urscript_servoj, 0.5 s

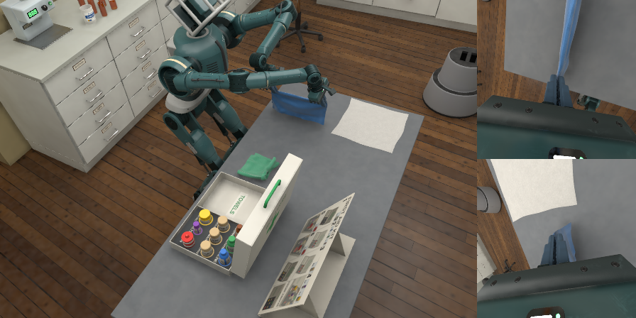R joints 102 -3 -112 44 -59 62 45, 625 64 143, 20 32 -92, -2 -94 -33, 3. L joints 112 14 -105 113 -84 93 92, 381 60 143, 22 32 -92, -1 -95 -32, 3. Torso joints 327. Base. Camera 1055 -1300 1343, -38 56 -74, 87 49 -8
servoj([1.7821, -0.0478, -1.9479, 0.7742, -1.0380, 1.0853, 0.7821]) # right
rq_move(249) # right
servoj([1.9573, 0.2416, -1.8268, 1.9683, -1.4738, 1.6305, 1.6128]) # left
rq_move(248) # left
set_torso([0.327])
set_base([0.000, 0.000, 0.0000])

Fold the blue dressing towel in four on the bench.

servoj([1.6927, 0.1796, -1.9172, 1.0043, -1.0444, 0.8738, 0.7362]) # right
rq_move(255) # right
servoj([1.8684, -0.0092, -1.9133, 1.7773, -1.4948, 1.6840, 1.6488]) # left
rq_move(249) # left
